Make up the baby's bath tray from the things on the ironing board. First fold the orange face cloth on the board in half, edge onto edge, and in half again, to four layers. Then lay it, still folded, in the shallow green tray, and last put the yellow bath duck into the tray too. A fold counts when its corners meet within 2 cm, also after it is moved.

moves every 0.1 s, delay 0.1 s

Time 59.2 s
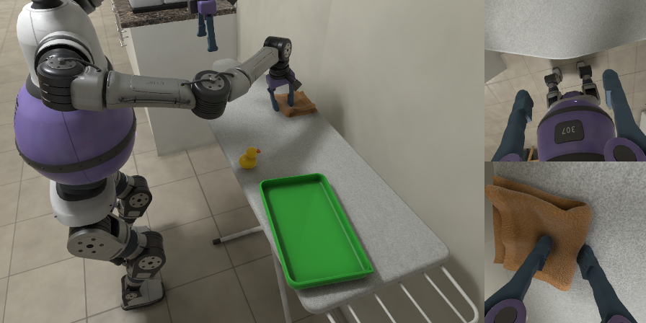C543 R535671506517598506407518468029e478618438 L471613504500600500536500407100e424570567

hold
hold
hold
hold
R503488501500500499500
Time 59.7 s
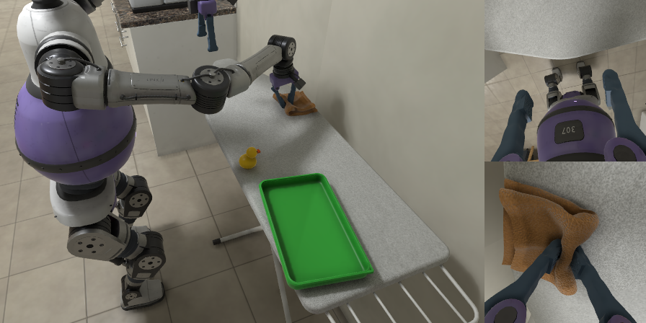C543 R537670507516599506407517468008e477616442 L471613504500600500536500407100e424570567

R507475501501500497500
R510464501501500496500
R510457498501500496500
R509456487502501496500
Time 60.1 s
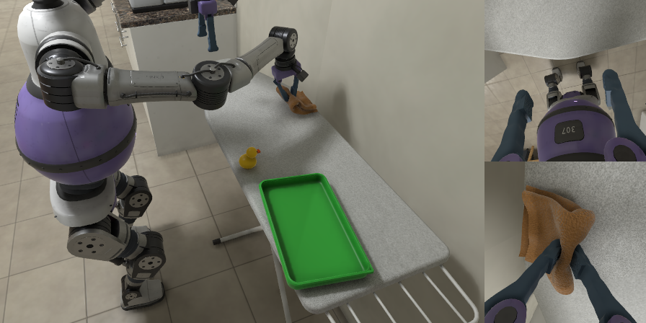C543 R539661507520598507407521468008e478612442 L472613504500600500536500407100e424570567

R509460472502501495500
R509467458501501495500
R507474449501502496500
R506481444501502496500
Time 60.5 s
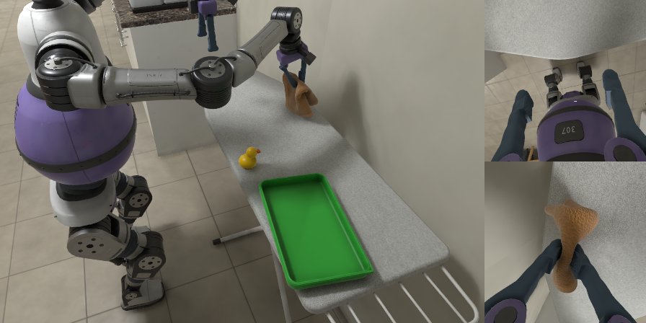C543 R543643496527596508409528470008e481605429 L471613504500600500536500407100e424570567

R506486442501502496500
R507492442501502496500
R507497441501502496500
R507499441501502496500
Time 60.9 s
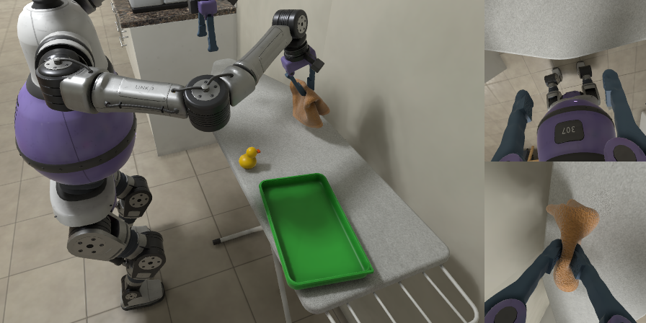C543 R546637471533594509410534473008e479605405 L471613504500600500536500407100e424570567

R507499441501502496500
R506500441501501495500
R506500441501502495500
R507500441502502495500
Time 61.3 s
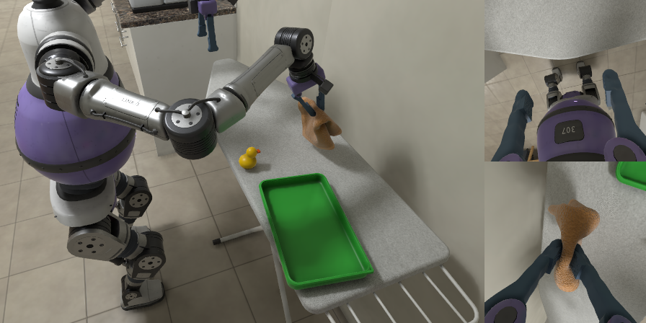C543 R550636441540591510412542476008e469606380 L471613504500600500536500407100e424570567

R507500441502502495500
R506500441501502495500
R506499441501502495500
R507499441501502495500
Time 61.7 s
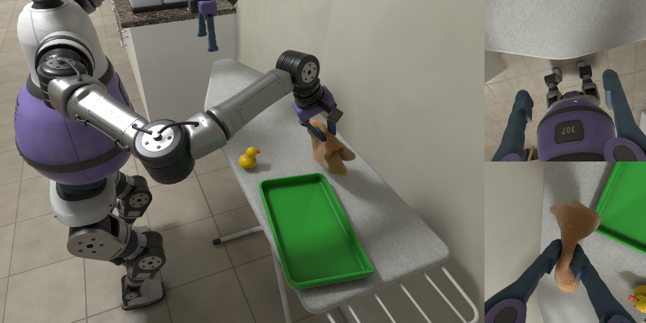C543 R552636418546588511415547479008e462607369 L471613504500600500536500407100e424570567

R507501441501502495500
R507504441501502495500
R506507442501502495500
R505511447501502496500
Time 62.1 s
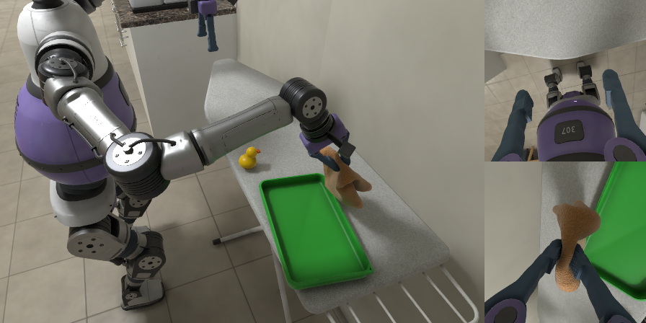C543 R555637392552584511418554482008e452606359 L471613504500600500536500407100e424570567

R505512454501502496500
R504511464501502496500
R503508474
R502504487
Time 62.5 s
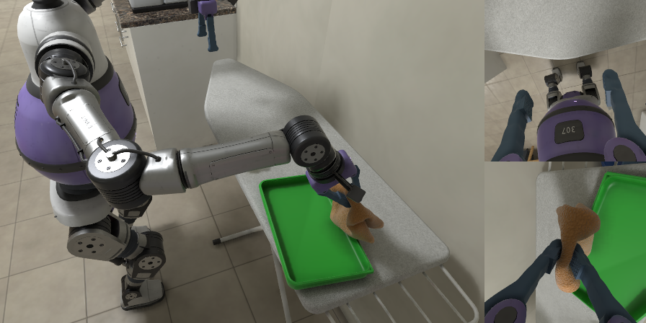C543 R557642371557581511420558485008e447606355 L471613504500600500536500407100e424570567

hold
R500500500
hold
hold
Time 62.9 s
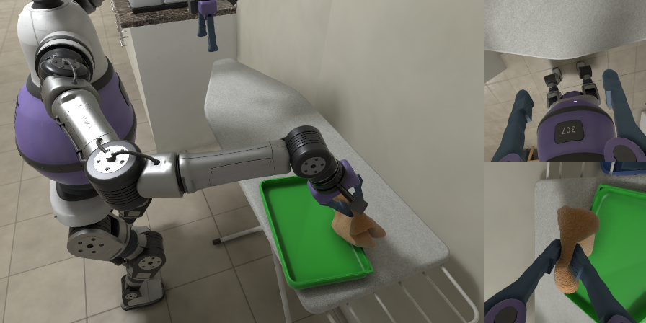C543 R558643367558581511420559485008e447606355 L471613504500600500536500407100e424570567

hold
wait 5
R500511500501501498500
R499523499501501497500
R495528498
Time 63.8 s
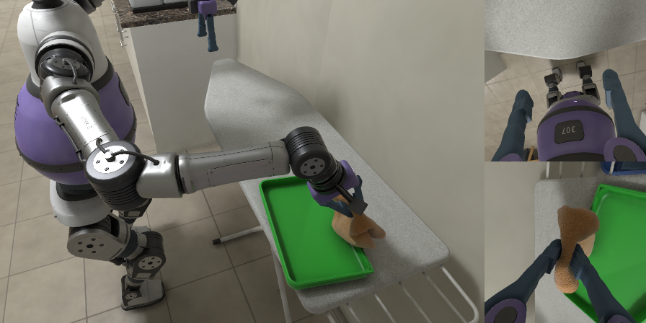C543 R558645367558580511421559486008e446607355 L471613504500600500536500407100e424570567

R491527498500501500500
R483523497499501504500
R477520496499500507500
R475518496499500508500
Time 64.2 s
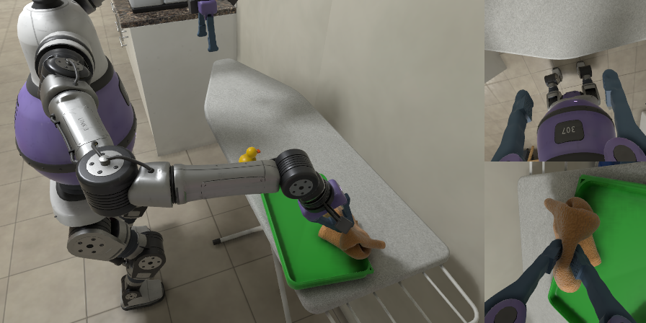C543 R553657366558581510420558486008e442607352 L472613504500600500536500407100e424570567

R473517495499500510500
R472515495498500512500
R473515496498500513500
R476513496498500513500
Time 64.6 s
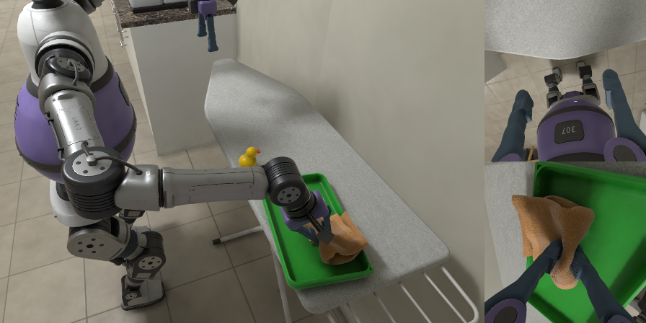C543 R540665364543590507412544484008e437605349 L471613504500600500536500407100e424570567

R480511496498500512500
R488507498499500508500
hold
hold
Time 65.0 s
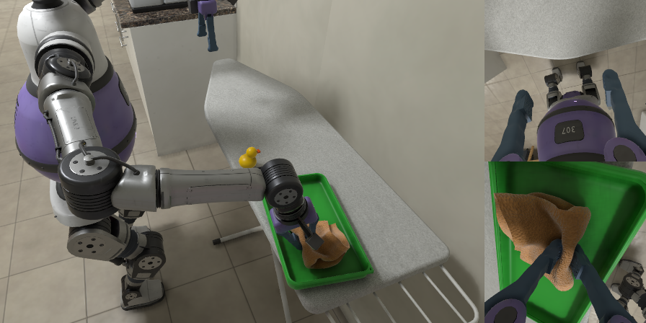C543 R533668363532595506407532484008e437605349 L471613504500600500536500407100e424570567

R500503500
hold
hold
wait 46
R506490501500500497500
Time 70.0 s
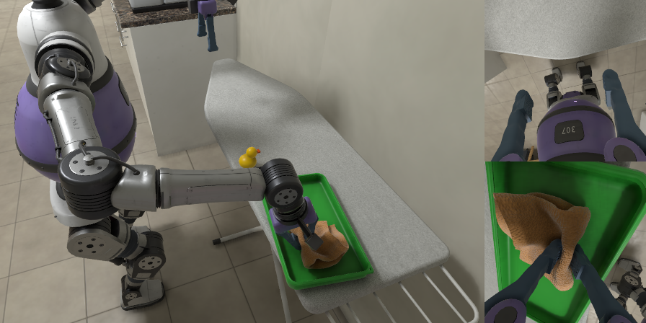C543 R533668363531595506407532484008e437605349 L471613504500600500536500407100e424570567

R512476501500500494500
R518464503501500490500
R523459505502500488500
R528459505503500486500
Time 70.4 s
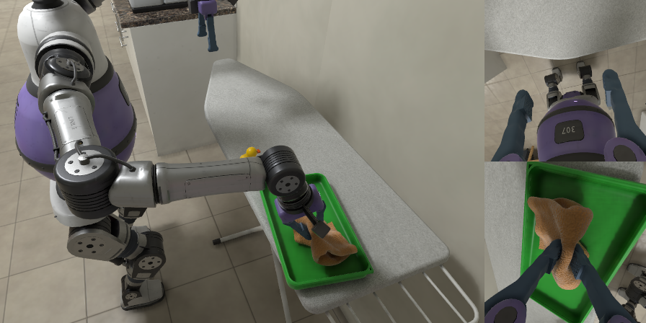C543 R539656364541591507411542484008e437604349 L471613504500600500536500407100e424570567

R532462505503500485500
R537467506502500487500
R541472507501500490500
R545481508501500492500e531504522
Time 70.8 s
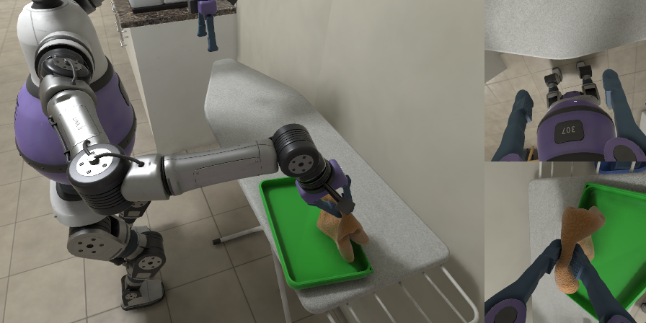C543 R554640366557581510420558486007e441605352 L471613504500600500536500407100e424570567

R546490508501501493500e534503527
R546497507500501494500e536505533
R543506507500500495500
R529515505
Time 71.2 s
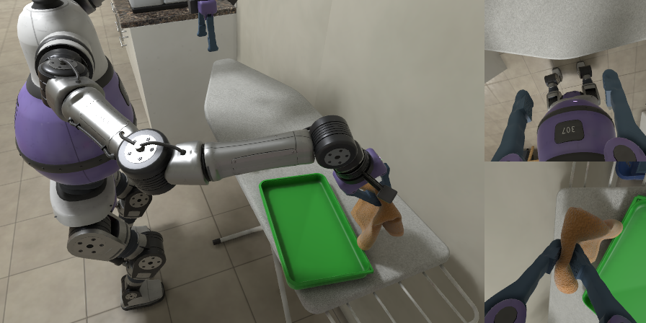C543 R574637370564576512425565487007e457607364 L471613504500600500536500407100e424570567

R514520502
R504515499
hold
R500500500
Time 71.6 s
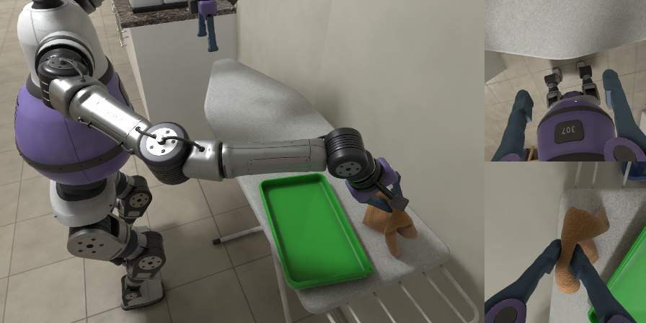C543 R579643371565575511426566487007e464609373 L471613504500600500536500407100e424570567

hold
hold
hold
hold
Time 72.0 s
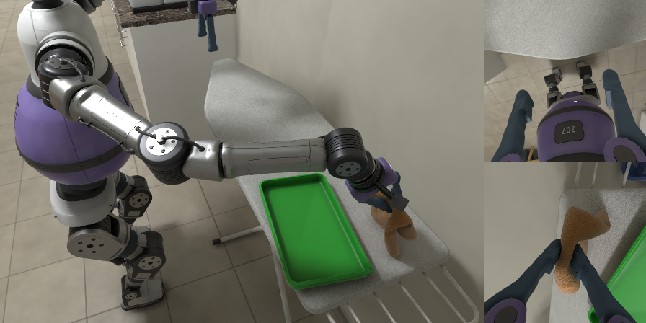C543 R579643371565575511426566487007e464609372 L471613504500600500536500407100e424570567

hold
hold
hold
hold
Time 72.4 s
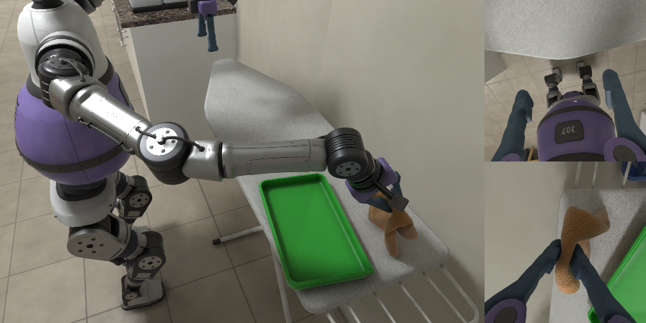C543 R579643371565575511426566487007e464609372 L471613504500600500536500407100e424570567

hold
hold
hold
hold
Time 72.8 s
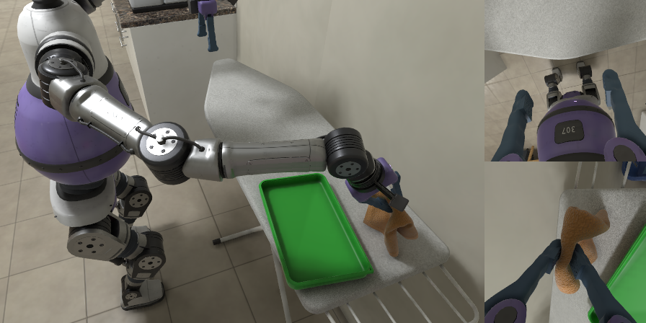C543 R579643371565575511426566487007e464609372 L471613504500600500536500407100e424570567

hold
hold
hold
hold
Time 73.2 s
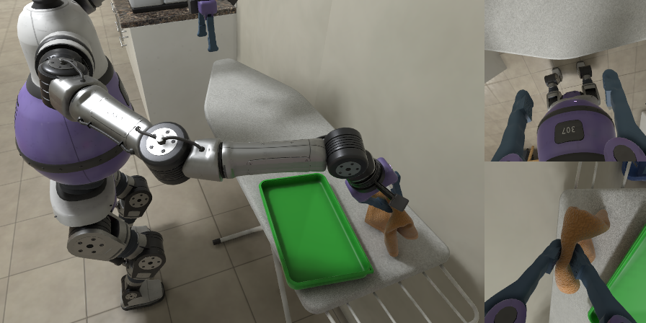C543 R579643371565575511426566487007e464609372 L471613504500600500536500407100e424570567

hold
hold
hold
R489501498500500499500
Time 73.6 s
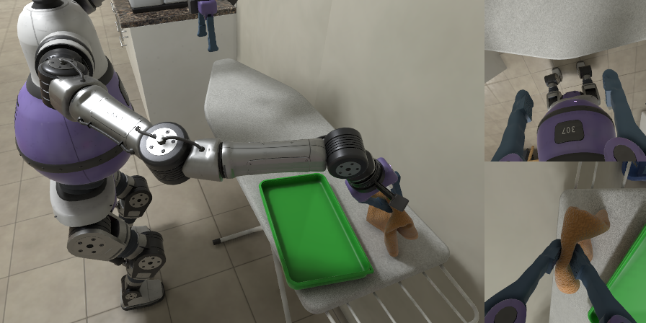C543 R579643371565575511426566487007e464609372 L471613504500600500536500407100e424570567

R476502496
R470503494501500499500
R469505495
R470508496500500501500
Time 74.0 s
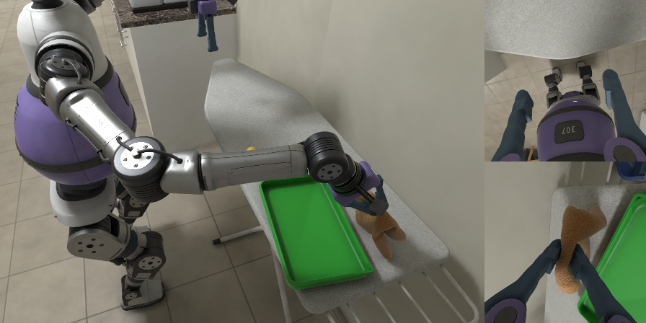C543 R569644369566574511427567487007e455610362 L471613504500600500536500407100e424570567

R471512496500500503500
R473515495500500506500
R474517495499500507500
R474519496499500508500
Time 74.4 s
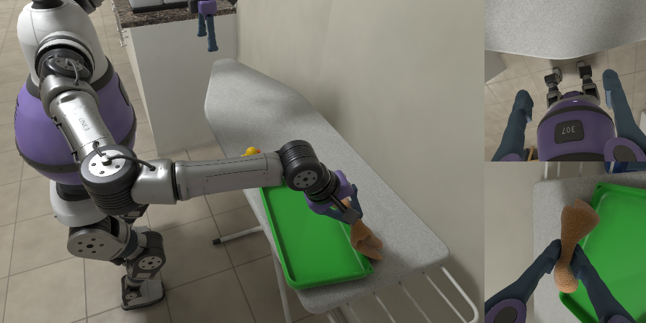C543 R557650367561578510423562487007e444608353 L471613504500600500536500407100e424570567

R474519496499499509500
R474520495499500510500
R475520495498500511500
R475520496498500512500
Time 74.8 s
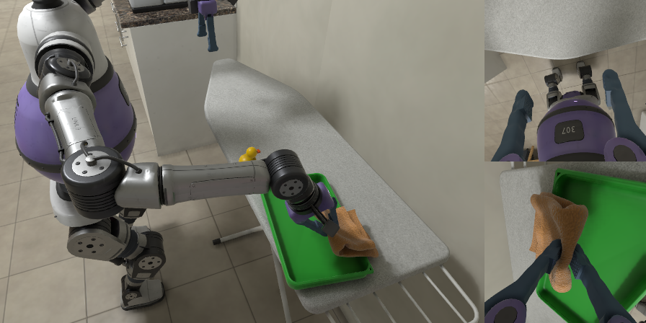C543 R545659365550586509415551486007e438605350 L471613504500600500536500407100e424570567

R475519496498500513500
R477518496498500512500
R481516497498500511500
R489510498
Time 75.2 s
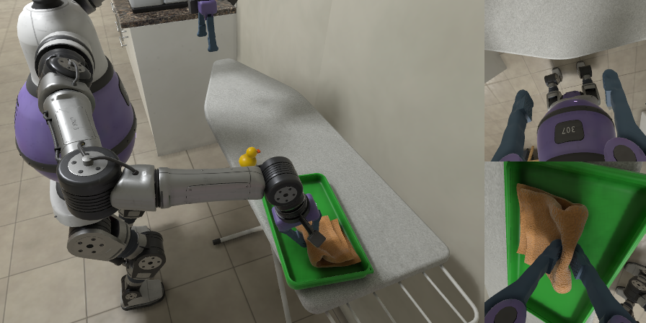C543 R535667363535594506408535484007e437605349 L471613504500600500536500407100e424570567

hold
R499500500500500501500
R500500500
R501500500500500501500
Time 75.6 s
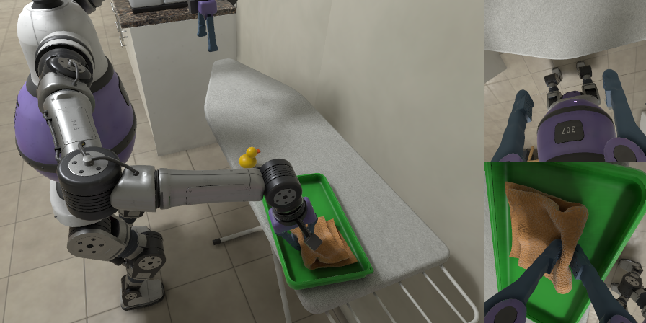C543 R533668363532595505407532484007e437605349 L471613504500600500536500407100e424570567

hold
R500500500500500501500
hold
R500501500500500502500
R499501500498500508500
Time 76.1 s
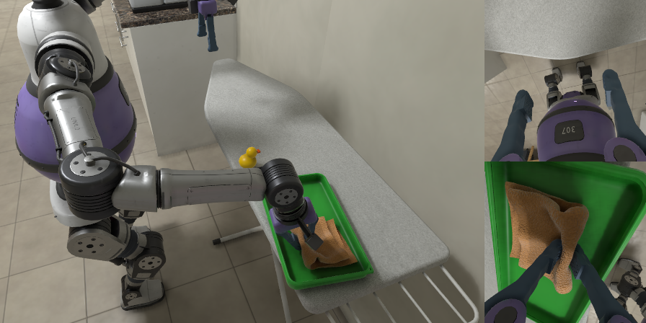C543 R533668363531595506406531484007e437605349 L471613504500600500536500407100e424570567

R498500499497500514500
R498500499497500517500
R497499500497500518500
R497499500496500518500
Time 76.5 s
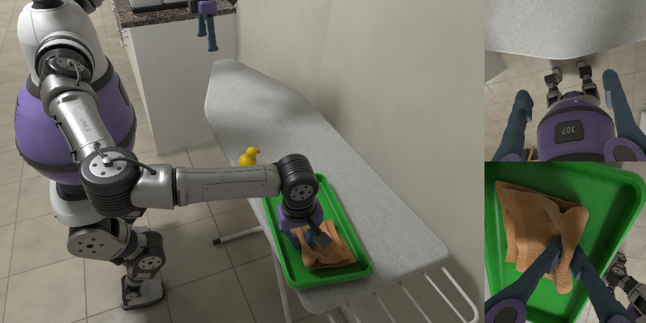C543 R533668363514599503403514483007e445609354 L471613504500600500536500407100e424570567

R497499500496500518500
R497499499496500518500
R498499499497500516500
R498499500498500510500
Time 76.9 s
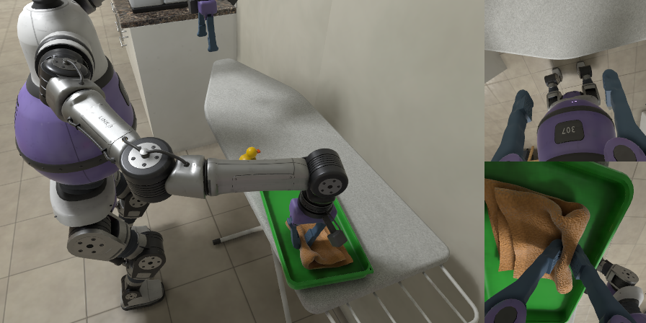C543 R531667362488599498402487483007e458612366 L471613504500600500536500407100e424570567

hold
hold
hold
hold
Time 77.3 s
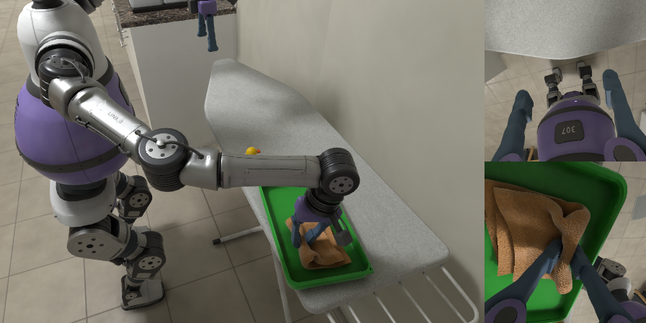C543 R531667362479598496404479483007e462612371 L471613504500600500536500407100e424570567

R500500500500500500536
hold
hold
hold
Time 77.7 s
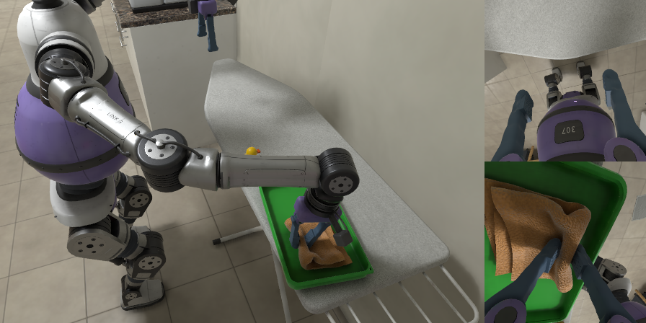C543 R531667362480598496404479483023e462612371 L471613504500600500536500407100e424570567

hold
hold
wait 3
R499496500500500498500
R499490500501500495500
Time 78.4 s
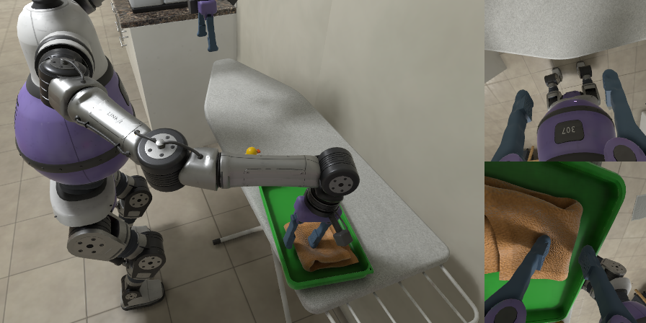C543 R531666362480598496404479483043e462612371 L471613504500600500536500407100e424570567

R499485501502500492500
R500481503502500490500
R504478509502500488500
R510478516503500487500
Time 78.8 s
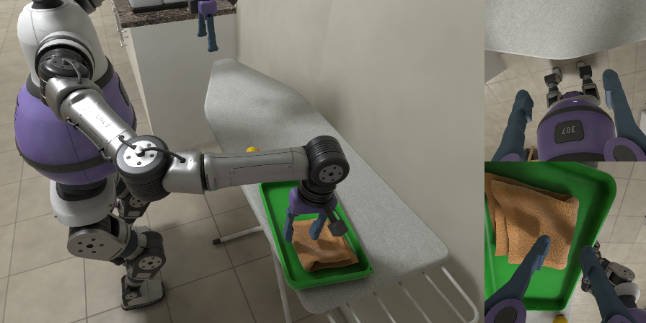C543 R531659363493600498402493483044e456610363 L471613504500600500536500407100e424570567

R514487521502500490500
R515497521501500494500
R510501513501500497500
hold
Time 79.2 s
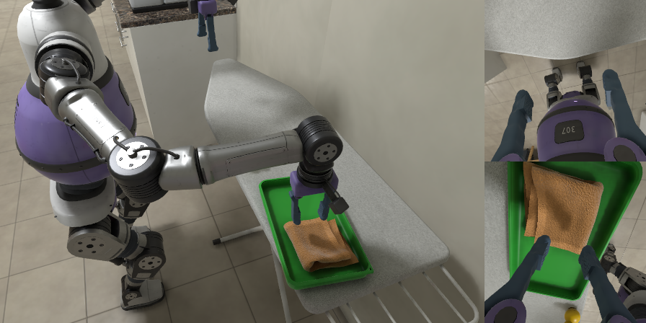C543 R536655372506600501402506483044e454609361 L472613504500600500536500407100e424570567

hold
hold
R502501503497512495478
R504501506493525490500
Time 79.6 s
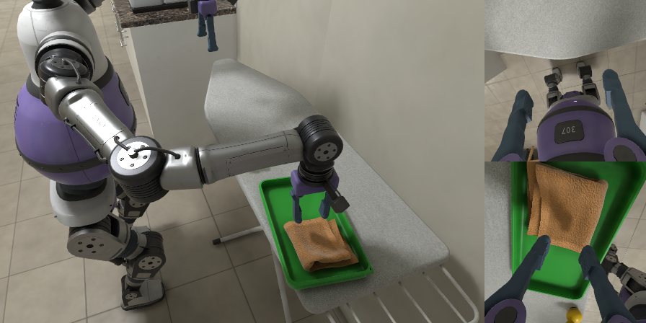C543 R537655372508600500401508485044e454609361 L471613504500600500536500407100e424570567

R504501506491529488500
R505501506492529488500
R505502506492529488500
R504502506492530488500
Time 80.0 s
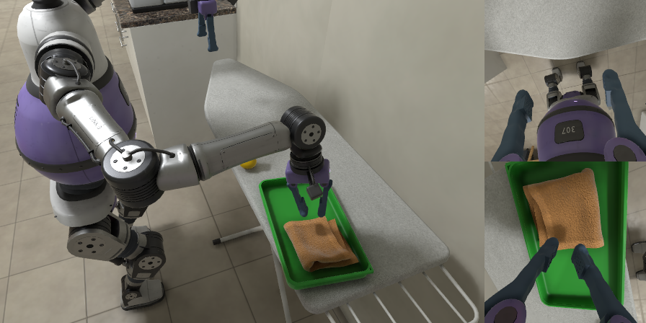C543 R539655375522596481407526526022e451609359 L471613504500600500536500407100e424570567

R504501506492530488500e509502508
R504500506492529489500
R504501507492529489500
R503502506492530488500
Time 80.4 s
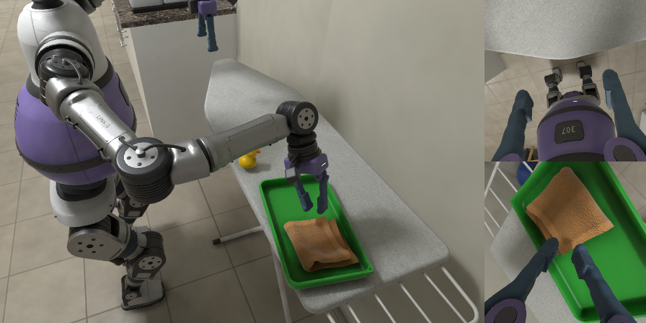C543 R540656378524588459433546558022e455611363 L471613504500600500536500407100e424571567

R502502505492530488500
R502502505492529488500
R502503505492525489500
R503506506491520491500e515504522
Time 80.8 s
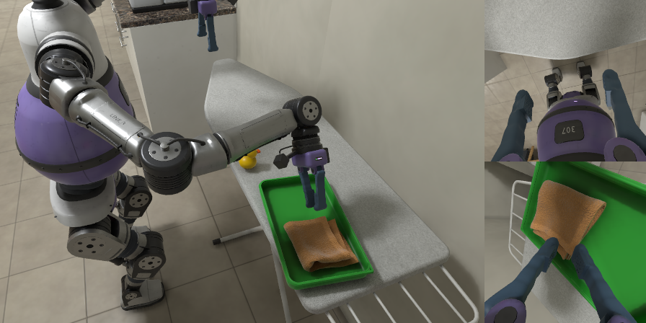C543 R541657380517578439473563573022e462615372 L471613504500600500536500407100e424570567

R504513506488511494500e515502522
R505517506485503496500e512504520
R505517505487500497500e510502517
R504514504490500498500e508499514
